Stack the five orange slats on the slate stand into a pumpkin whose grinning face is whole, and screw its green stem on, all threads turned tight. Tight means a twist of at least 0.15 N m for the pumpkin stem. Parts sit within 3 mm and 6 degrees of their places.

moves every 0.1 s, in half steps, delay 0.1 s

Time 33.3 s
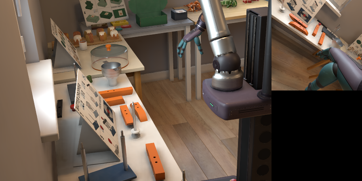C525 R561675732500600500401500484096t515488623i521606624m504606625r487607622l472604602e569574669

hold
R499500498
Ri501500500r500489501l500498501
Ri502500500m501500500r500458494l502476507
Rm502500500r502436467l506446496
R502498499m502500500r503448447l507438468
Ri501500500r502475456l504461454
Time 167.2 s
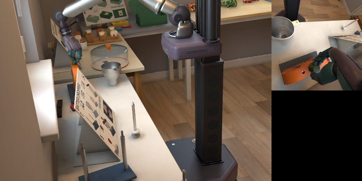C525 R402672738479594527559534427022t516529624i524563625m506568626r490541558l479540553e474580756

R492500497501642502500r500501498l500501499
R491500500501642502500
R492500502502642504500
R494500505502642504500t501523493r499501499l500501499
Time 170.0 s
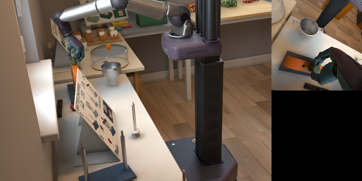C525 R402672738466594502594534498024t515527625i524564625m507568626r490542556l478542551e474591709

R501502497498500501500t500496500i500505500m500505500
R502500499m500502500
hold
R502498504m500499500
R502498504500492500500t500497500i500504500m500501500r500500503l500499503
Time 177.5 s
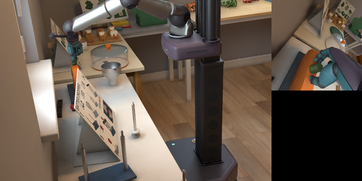C525 R401676738501600495479505598042t515518624i523576625m506576625r490540566l479539559e486587693

R503500501509426505500t501509499i500496500m500495499r500500499l500500499
R503500501504452505500t500500501i500500501m500499500r500500501l500500501
Rt500508499i500496499m500496499r500500499l500500499
Rt499495501i501500500m500501501r500500501l500500501
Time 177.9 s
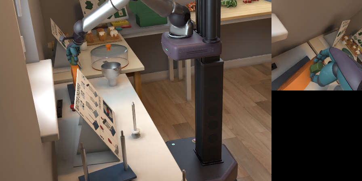C525 R402676738500600500440500580033t516524624i523574626m506572624r490540565l479539559e492578694

hold
R501498502500500500500t499494501m500502501
Ri500501500
Rt500499500
R502500504499500498500
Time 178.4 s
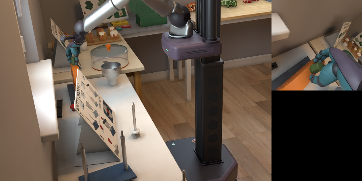C525 R401676738499600500439499579038t515520625i524573625m506573625r490540566l478539560e492577694

R500500504t500507500i500496500m500495500
Rt500506500
Rt500506500i500496500m500495500
Ri500496500m500495500
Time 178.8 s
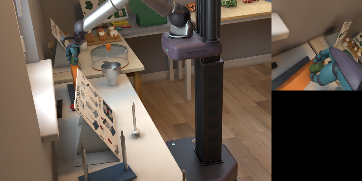C525 R401677738500600500439500579030t515525625i524570625m506569625r490540566l478539560e492577694

Rt500500499i500496500m500495500
Ri500496500m500500499
Ri499495500m500500499
Rt501512498i499496499m500494498r500500499l501500499
Rt502523494i498492497m499488496r500500497l501500497
hold
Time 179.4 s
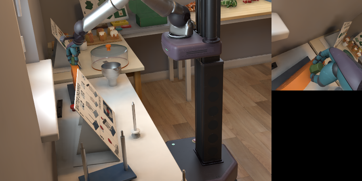C525 R401677738500600500439500579026t515526624i524566625m506567625r490540566l479539559e492577694

R504498503498506501500t502524493i498490497m499487496r500500497
R504498503498516501500r500500497l501500497
R504498503500534500500t503526491i499488497m500486495
R502498504500556500500t503529489i498486496m500485494r500500497
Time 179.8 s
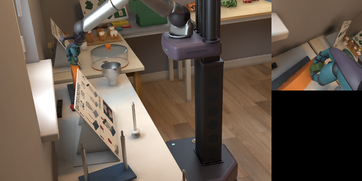C525 R401677738500600500441500581023t515527624i524566625m505566625r490540562l479539556e492578694

R502498504500574500500t504532487i498484494m500483492r500500497l500500498
R502498504498586501500t504529489i497486495m500485493l500500498
R502498504497590499500t505526491i497488496m500486494r500501497l500501498
R502496504497592499500t506524492i497490497m500488495
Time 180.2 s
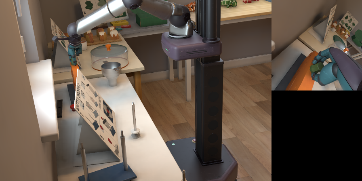C525 R401677738499600500484500599022t511528624i525565625m505565625r490540559l479539553e486591690

R504496503499592498500t508526491i497489497m500487495l500501499
R502496504500588500500t509528489i498487496m500486494r500501499l500501499
R502496504500578500500t510531487i498485495m500484493
R502496504497560499500r499501499l500501499
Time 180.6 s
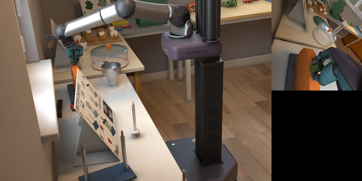C525 R401677738499600501538500592021t510529624i524565625m506565625r490541557l479541552e477601697

R502496504497540499500t512531488i497485495r499501499
hold
hold
R502496504498504501500t514531487r500501500
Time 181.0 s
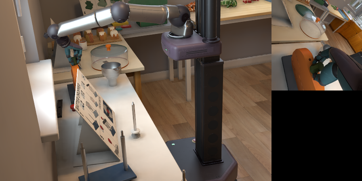C525 R401677738500600501558500582020t509529623i525564625m506565625r490542556l478542551e473604701

hold
Rt515531487
hold
Rt509518495i498492498m499491497
